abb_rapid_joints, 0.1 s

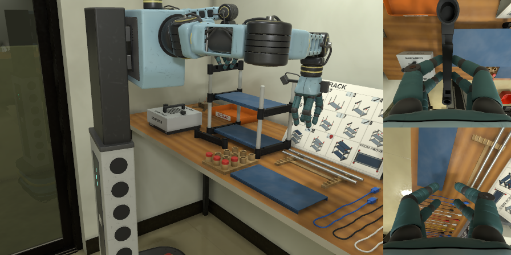R joints 101 84 -105 118 89 -86 9, 399 -360 998, 0 0 -100, 91 42 0, 27, tips 19 -22 131, 19 21 131, -19 21 131, -19 -21 131. L joints 101 52 -91 110 -82 96 -23, 446 197 1084, 1 2 -100, 16 -99 -2, 10, tips 19 13 130, 19 -13 130, -19 -12 130, -19 13 130. Torso joints 747. Base. Camera -323 -1116 1297, 40 86 -31, 91 -42 1
T_ROB_R: MoveAbsJ [101.3,83.6,-104.8,117.7,89.3,-86.1,9.0], vmax, fine, tool0;
T_ROB_R: g_MoveTo 26.7;
T_ROB_R: Set_thumb [18.6,-21.7,131.3];
T_ROB_R: Set_index [18.6,21.2,130.9];
T_ROB_R: Set_middle [-18.6,20.9,130.7];
T_ROB_R: Set_ring [-18.6,-21.1,130.7];
T_ROB_L: MoveAbsJ [101.4,52.3,-90.8,110.0,-81.9,95.6,-22.9], vmax, fine, tool0;
T_ROB_L: g_MoveTo 9.5;
T_ROB_L: Set_thumb [18.6,13.2,129.5];
T_ROB_L: Set_index [18.6,-12.5,130.2];
T_ROB_L: Set_middle [-18.6,-12.5,130.0];
T_ROB_L: Set_ring [-18.6,13.2,130.0];
Set_torso [747.3];
Set_base [0.0,0.0,0.0];

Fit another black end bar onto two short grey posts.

T_ROB_R: g_MoveTo 27.0;
T_ROB_R: Set_index [18.6,22.0,130.9];
T_ROB_R: Set_middle [-18.6,21.2,130.8];
T_ROB_R: Set_ring [-18.6,-21.4,130.8];
T_ROB_L: MoveAbsJ [100.6,52.2,-91.3,110.5,-83.0,94.8,-22.4], vmax, fine, tool0;
T_ROB_L: g_MoveTo 0.0;
T_ROB_L: Set_thumb [18.6,-4.3,120.9];
T_ROB_L: Set_index [18.6,17.4,112.2];
T_ROB_L: Set_middle [-18.6,17.4,112.1];
T_ROB_L: Set_ring [-18.6,-16.7,112.0];
Set_base [-0.1,-0.2,0.0];
